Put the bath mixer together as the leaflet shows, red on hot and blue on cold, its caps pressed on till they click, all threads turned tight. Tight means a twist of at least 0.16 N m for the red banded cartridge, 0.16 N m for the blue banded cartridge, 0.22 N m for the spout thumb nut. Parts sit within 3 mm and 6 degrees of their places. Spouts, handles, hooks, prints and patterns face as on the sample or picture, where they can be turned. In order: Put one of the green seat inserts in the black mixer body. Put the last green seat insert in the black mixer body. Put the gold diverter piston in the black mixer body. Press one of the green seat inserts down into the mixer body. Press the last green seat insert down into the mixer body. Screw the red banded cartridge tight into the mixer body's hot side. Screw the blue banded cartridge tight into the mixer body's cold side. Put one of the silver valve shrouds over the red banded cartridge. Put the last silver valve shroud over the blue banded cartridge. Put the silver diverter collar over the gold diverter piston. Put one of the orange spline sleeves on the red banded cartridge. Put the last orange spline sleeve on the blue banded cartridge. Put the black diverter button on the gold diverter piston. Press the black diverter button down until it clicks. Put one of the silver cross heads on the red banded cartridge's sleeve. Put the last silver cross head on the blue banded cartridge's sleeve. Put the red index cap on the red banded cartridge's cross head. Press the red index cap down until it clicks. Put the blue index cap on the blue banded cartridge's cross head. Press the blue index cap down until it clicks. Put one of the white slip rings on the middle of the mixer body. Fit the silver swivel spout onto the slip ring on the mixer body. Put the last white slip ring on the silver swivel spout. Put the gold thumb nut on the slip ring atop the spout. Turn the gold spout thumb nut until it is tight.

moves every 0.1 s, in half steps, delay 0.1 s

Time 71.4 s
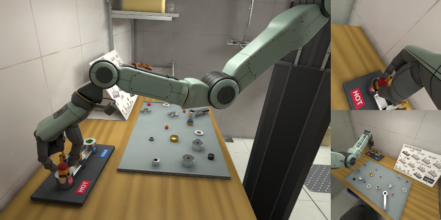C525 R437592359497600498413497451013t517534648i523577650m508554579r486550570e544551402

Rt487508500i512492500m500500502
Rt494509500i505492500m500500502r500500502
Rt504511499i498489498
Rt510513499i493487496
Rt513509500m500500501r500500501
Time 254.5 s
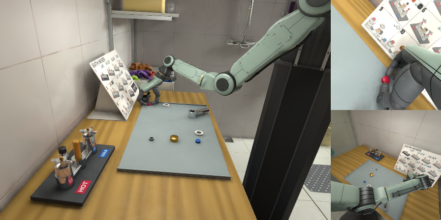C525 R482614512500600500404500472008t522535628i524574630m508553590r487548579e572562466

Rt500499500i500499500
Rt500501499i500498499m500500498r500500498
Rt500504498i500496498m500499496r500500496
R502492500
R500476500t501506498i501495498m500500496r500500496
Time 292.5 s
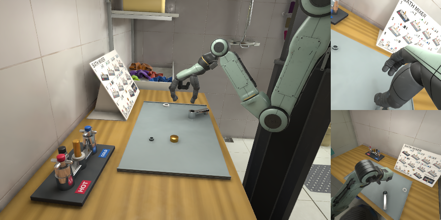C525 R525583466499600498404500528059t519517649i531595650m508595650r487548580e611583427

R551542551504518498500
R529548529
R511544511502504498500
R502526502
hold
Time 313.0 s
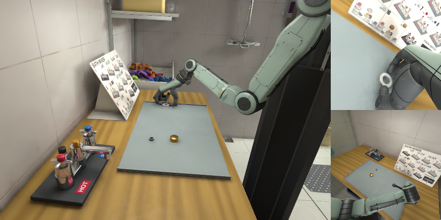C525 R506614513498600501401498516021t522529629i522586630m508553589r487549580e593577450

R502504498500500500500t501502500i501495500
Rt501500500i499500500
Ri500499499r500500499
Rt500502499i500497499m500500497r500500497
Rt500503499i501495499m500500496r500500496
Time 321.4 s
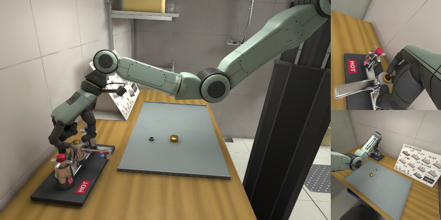C525 R438592379499600499428498431019t522530628i523583630m508553580r487551571e541550414

Rt500496500i500505500
hold
Ri499502500m500499504r500499504
Rm500499506r500499506
Ri500499500m500500507r500499506
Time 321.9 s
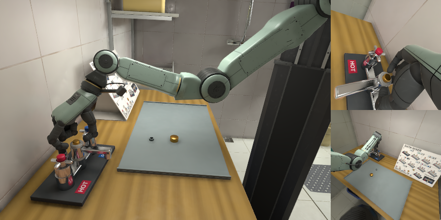C525 R438592379499600499428498431025t522526628i522588631m508552582r487550573e542550414

R500496500m500500505r500499504
R500480500r500499503
R500460500m500500502
R500452500
R500454500
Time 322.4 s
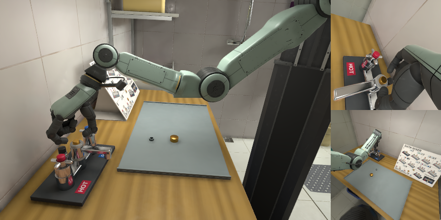C525 R438586379498600499428498431024t522526628i522587631m508552589r487548579e541550414

R500472500
hold
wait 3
Rt500499501i499501502
Rt501494510i498509512
Rt501480519i497523518
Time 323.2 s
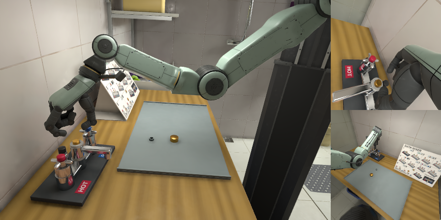C525 R438581379498600499428498431025t522526629i522587631m508552590r487548579e540548414

Rt501469518i498530515
Rt500470509i500523506
Rt497482501i501511500
Rt497491498i501506498
Ri500504499
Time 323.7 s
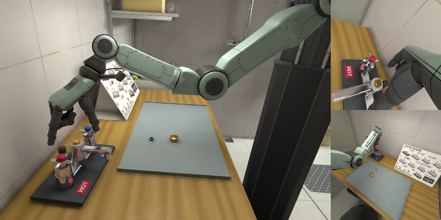C525 R438581379498600499428498431077t522490649i520621650m508552590r487548579e540548414

hold
hold
hold
R515482509t500508501i500497501
R534468519t500512501i500494501
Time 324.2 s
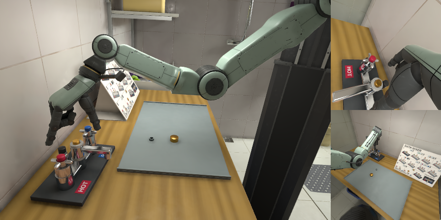C525 R438581379498600499428498431083t520487647i520625648m508552590r487548579e540548414

R557480533498504500500t500514501i500491501
R577502547500508498500t499512500i499490500
R589516554500508498500t499511500i499490500
R594520556500508498500t500511500i500490500
R596522557502510496500t500508500i500490500
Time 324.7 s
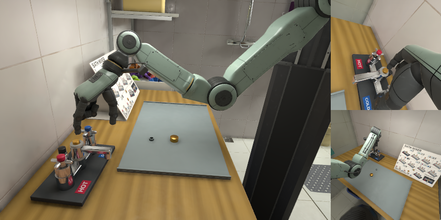C525 R455578389498600499425497434057t519505649i519612650m508552590r487548579e552561419

R596522557502510496500t500506500i500489500
R596522557502508498500t500504500i500489500
R596524557502508498500t500503500i500494500
R596524557500510496500t500503500i500496500
R596522557500510496500t500501500
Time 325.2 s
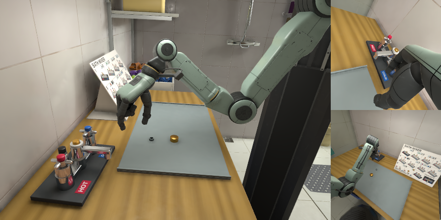C525 R481584405498600499419498441040t520515649i519596650m508552590r487548579e575575424

R596522557502508496500t500504500i501494500m500500498r500500499
R596522557502508498500t500501500i500499500m499500500r500500501
R589526554502510498500t500501500i500501500m500500501
R579528547502510496500m500500501r500500501
R555532533502506496500
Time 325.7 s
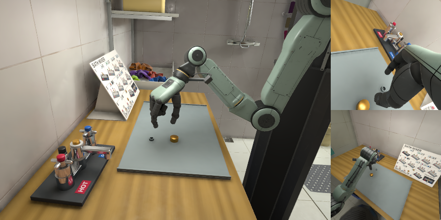C525 R506590420498600499414498449036t519518649i520593650m508552589r487548580e600582426

R530536519502504498500
R513526509
R504510502
hold
hold
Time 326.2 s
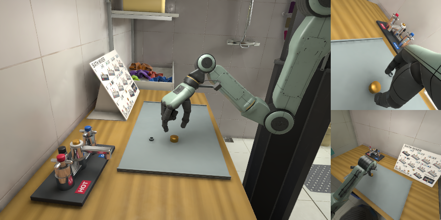C525 R514597425500600500412500452036t519518649i519594650m508552590r487548580e610583425

R500520500t500501500i500499500
R500538498t500505500i500496500
R502546498i500495500
R500544500t500505500i500495500
R500532500t500504500i500495500
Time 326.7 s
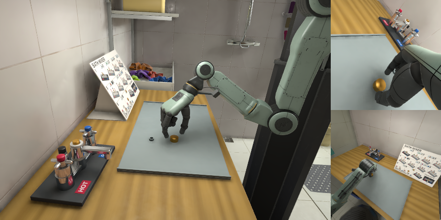C525 R514603425500600500412500452031t519521649i520591650m508552590r487548580e613583424

R500516500t500504500i500495500
R500506500i500496500
Rt500504500i500496500
Rt500504500i500496500
Rt500504500i500495500
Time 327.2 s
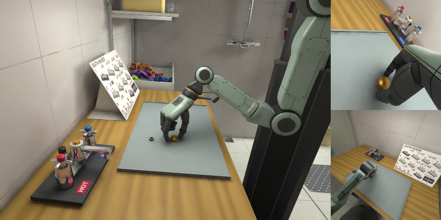C525 R514608425500600500412500452022t520527649i520584650m508552589r487548580e615583423

Rt500504500i501495500
Rt500504500i501495500
Rt500499500i501495500
Rt500502499i500497499r500500499
Rt500507498i500494498m500500497r500500497
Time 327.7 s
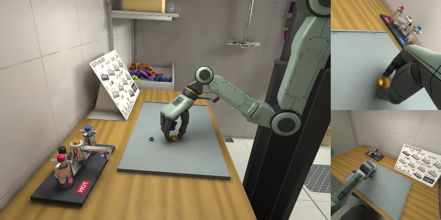C525 R514608425500600500412500452017t520530649i521580650m508552589r487548580e616583423

Rt501512498i501492498m500500496r500500496
R498500498t501511498i501492498
R487494491i501491498m500500496r500500496
R472486483m500500496
R453478472m500500496r500500497
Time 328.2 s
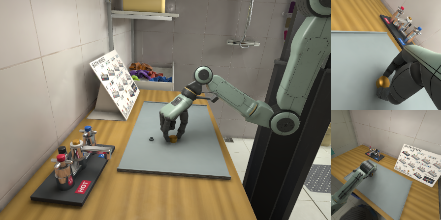C525 R513607423500600500412500452015t520531648i520579650m508552584r487549575e615583423

R438472462500498500500m500500496r500500497
R423466455500496500500
R417464450498496500500m500500496r500501497
R413462446
R413460448500498502500m500501497r500501497
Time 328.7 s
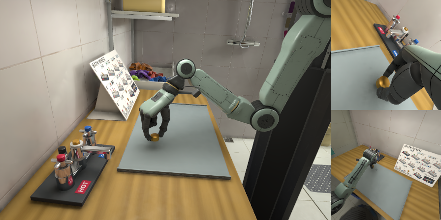C525 R493599412501600500414501450015t520531648i520579650m508553578r487549570e595581425

R413460446500496502500
R415462446r499501498
R415460448498498502500
R413460448498498502500m500501499r500502499
R413460448500498502500
